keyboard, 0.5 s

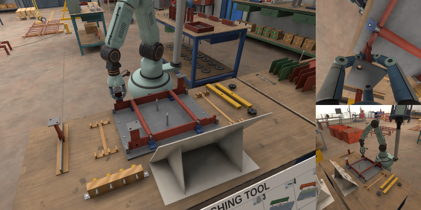R -240 566 869, 0 100 0, 33 0 -94, 3, tips 0 -16 145, 7 2 143, -5 3 143. Base. Camera 676, -2 58 81, 100 4 0

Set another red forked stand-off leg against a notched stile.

> f1 z29 thumb -2 -42 16 index 28 25 11 middle -29 31 11
